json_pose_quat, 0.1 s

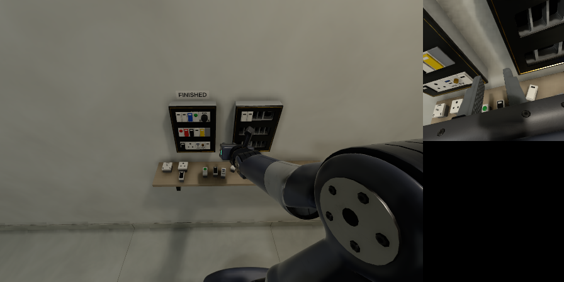R 531 72 1015, 88 14 -45, 9 -99 -13, 31. Base. Camera 25 152 1459, 77 -1 -64, -2 -100 0
{"arm": {"position": [0.531, 0.072, 1.015], "rotation": [0.081, -0.853, -0.005, -0.516], "gripper": 0.031}, "base": [0.000, 0.000, 0.000]}

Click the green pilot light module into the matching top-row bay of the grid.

{"arm": {"position": [0.530, 0.093, 0.989], "rotation": [0.081, -0.895, -0.005, -0.439]}}
